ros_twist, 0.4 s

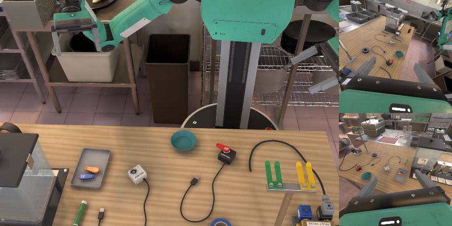R 469 -501 320, 80 40 -45, 50 -85 15, 110. L 492 175 316, 31 -84 -45, -93 -37 5, 110. Camera 1328 -18 1005, -67 -16 -73, -19 98 -4

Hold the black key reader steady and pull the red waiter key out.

right_twist: {linear: {x: 0.010, y: 0.036, z: -0.022}, angular: {x: -0.01, y: 0.03, z: 0.07}}
right_gripper: {position: 0.067}
left_twist: {linear: {x: 0.007, y: -0.015, z: -0.021}, angular: {x: 0.05, y: 0.00, z: -0.07}}
left_gripper: {position: 0.060}
